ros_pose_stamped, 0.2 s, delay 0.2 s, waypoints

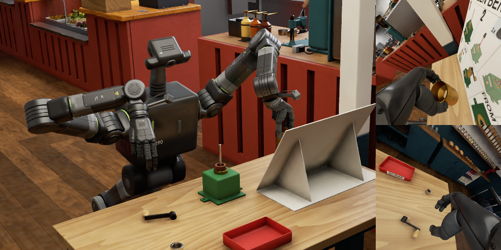R 432 -259 1046, 0 0 -100, 93 -36 0, 44, tips 15 17 124, 24 76 126, 7 76 126, -10 40 66, -21 39 60. L 432 286 1013, 0 0 -100, 37 -93 0, 52, tips 16 -13 125, 23 -80 126, 6 -80 125, -10 -43 56, -22 -42 51. Base. Camera 1904 -1037 1736, -80 50 -33, 55 84 -6
right_pose: {position: {x: 0.4317, y: -0.2587, z: 1.0461}, orientation: {x: 0.826, y: 0.564, z: 0.000, w: 0.001}}
right_gripper: {position: 0.0438}
right_thumb: {thumb_x: 0.0147, thumb_y: 0.0174, thumb_z: 0.1244}
right_index: {index_x: 0.0240, index_y: 0.0761, index_z: 0.1256}
right_middle: {middle_x: 0.0067, middle_y: 0.0764, middle_z: 0.1256}
right_ring: {ring_x: -0.0097, ring_y: 0.0404, ring_z: 0.0658}
right_little: {little_x: -0.0211, little_y: 0.0389, little_z: 0.0595}
left_pose: {position: {x: 0.4324, y: 0.2864, z: 1.0128}, orientation: {x: 0.982, y: 0.188, z: -0.002, w: 0.001}}
left_gripper: {position: 0.0515}
left_thumb: {thumb_x: 0.0156, thumb_y: -0.0134, thumb_z: 0.1245}
left_index: {index_x: 0.0232, index_y: -0.0799, index_z: 0.1256}
left_middle: {middle_x: 0.0060, middle_y: -0.0799, middle_z: 0.1253}
left_ring: {ring_x: -0.0097, ring_y: -0.0426, ring_z: 0.0562}
left_little: {little_x: -0.0220, little_y: -0.0420, little_z: 0.0511}
base: {forward: 0.0000, left: 0.0000, turn_left: 0.000}

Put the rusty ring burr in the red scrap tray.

right_pose: {position: {x: 0.4254, y: -0.1590, z: 1.0561}, orientation: {x: 0.829, y: 0.560, z: 0.002, w: 0.000}}
right_gripper: {position: 0.0434}
right_thumb: {thumb_x: 0.0146, thumb_y: 0.0177, thumb_z: 0.1244}
right_index: {index_x: 0.0240, index_y: 0.0763, index_z: 0.1256}
right_middle: {middle_x: 0.0067, middle_y: 0.0767, middle_z: 0.1256}
right_ring: {ring_x: -0.0098, ring_y: 0.0403, ring_z: 0.0656}
right_little: {little_x: -0.0209, little_y: 0.0389, little_z: 0.0596}
left_pose: {position: {x: 0.4325, y: 0.2866, z: 1.0124}, orientation: {x: 0.983, y: 0.185, z: -0.001, w: -0.002}}
left_gripper: {position: 0.0366}
left_thumb: {thumb_x: 0.0160, thumb_y: -0.0315, thumb_z: 0.1216}
left_index: {index_x: 0.0219, index_y: -0.0707, index_z: 0.1246}
left_middle: {middle_x: 0.0065, middle_y: -0.0717, middle_z: 0.1236}
left_ring: {ring_x: -0.0098, ring_y: -0.0419, ring_z: 0.0563}
left_little: {little_x: -0.0213, little_y: -0.0411, little_z: 0.0517}
base: {forward: -0.0005, left: 0.0002, turn_left: 0.000}
